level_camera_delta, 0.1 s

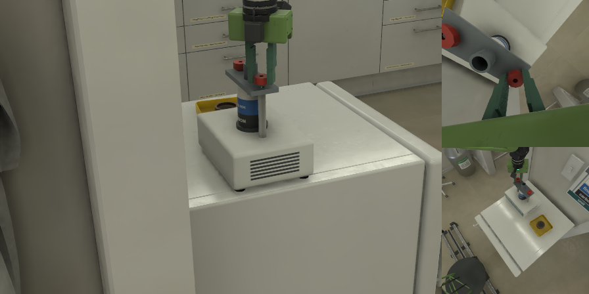R 59 433 1226, 0 100 0, 93 0 -37, 27. Base. Camera 627, -2 42 91, 100 4 0

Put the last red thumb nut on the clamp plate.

R500501500500542500491 B500500500
